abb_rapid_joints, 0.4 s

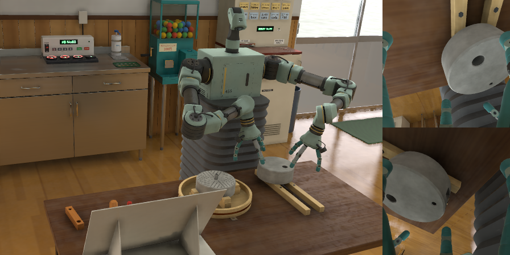R joints 68 24 -87 136 -158 111 77, 333 -14 110, 15 23 -96, -99 9 -14, 142, tips 0 -82 147, 71 41 146, -71 41 146. L joints 82 42 -94 104 -110 88 -30, 448 156 111, -15 -23 -96, 45 -88 14, 142, tips 0 82 147, 71 -41 147, -71 -41 147. Torso joints 366. Base. Camera 1938 -1102 958, -84 40 -36, 41 91 7
T_ROB_R: MoveAbsJ [67.6,23.7,-87.1,136.3,-158.0,110.9,77.3], vmax, fine, tool0;
T_ROB_R: g_MoveTo 142.1;
T_ROB_R: Set_thumb [0.0,-82.4,146.5];
T_ROB_R: Set_index [71.4,41.2,146.2];
T_ROB_R: Set_middle [-70.7,41.1,146.3];
T_ROB_L: MoveAbsJ [81.6,42.3,-94.4,104.3,-110.5,88.4,-30.1], vmax, fine, tool0;
T_ROB_L: g_MoveTo 142.1;
T_ROB_L: Set_thumb [0.0,82.0,146.8];
T_ROB_L: Set_index [71.1,-41.0,146.5];
T_ROB_L: Set_middle [-71.2,-41.1,146.8];
Set_torso [366.0];
Set_base [0.0,0.0,0.0];

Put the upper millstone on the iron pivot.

T_ROB_R: MoveAbsJ [64.2,24.4,-89.6,134.2,-161.5,108.0,76.7], vmax, fine, tool0;
T_ROB_R: Set_thumb [0.0,-82.1,146.3];
T_ROB_R: Set_index [71.4,41.1,146.3];
T_ROB_R: Set_middle [-70.6,41.1,146.4];
T_ROB_L: MoveAbsJ [78.3,41.5,-95.2,102.5,-112.0,85.5,-30.1], vmax, fine, tool0;
T_ROB_L: Set_thumb [0.0,81.5,147.1];
T_ROB_L: Set_middle [-70.4,-40.8,146.8];
Set_base [0.0,0.2,0.0];
